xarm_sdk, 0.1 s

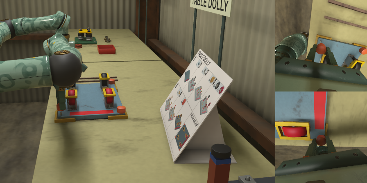R 401 60 61, 1 0 -100, 26 -97 1, 31. L 401 411 101, 0 0 -100, 100 0 0, 31. Base. Camera 462 -1062 495, 18 93 -33, 98 -18 2
right.set_servo_cartesian([400.8, 60.0, 60.7, 179.6, -0.3, 14.8])
right.set_gripper_position(236)
left.set_servo_cartesian([401.1, 410.9, 101.2, 180.0, 0.3, 89.8])
left.set_gripper_position(237)
base.move(0.0, 0.0, 0.0)

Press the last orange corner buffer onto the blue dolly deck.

right.set_servo_cartesian([401.1, 59.6, 60.7, 179.6, -0.3, 14.8])
right.set_gripper_position(4)
left.set_servo_cartesian([399.4, 410.7, 71.6, 179.8, -0.2, 90.3])
left.set_gripper_position(0)
base.move(0.1, -0.1, 0.0)
